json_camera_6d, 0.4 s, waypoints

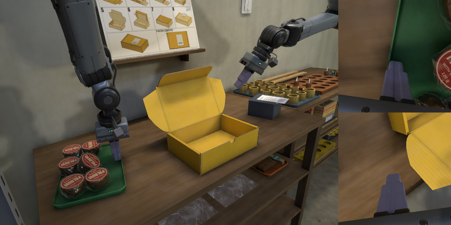R 281 -114 852, -48 79 37, -81 -25 -52, 0. L -170 138 685, 3 89 45, -95 16 -25, 0. Base. Camera 390, -7 -93 -36
{"right": {"position": [0.281, -0.114, 0.852], "rotation": [0.321, 0.555, -0.767, -0.813, -0.253, -0.524], "gripper": 0.000}, "left": {"position": [-0.170, 0.138, 0.685], "rotation": [0.295, 0.425, -0.856, -0.955, 0.164, -0.248], "gripper": 0.000}, "base": [0.000, 0.000, 0.000]}

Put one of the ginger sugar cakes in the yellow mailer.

{"right": {"position": [0.281, -0.114, 0.852], "rotation": [0.321, 0.555, -0.767, -0.813, -0.254, -0.524], "gripper": 0.000}, "left": {"position": [-0.181, 0.090, 0.666], "rotation": [-0.015, 0.436, -0.900, -0.998, 0.048, 0.041], "gripper": 0.040}, "base": [0.000, 0.000, 0.000]}
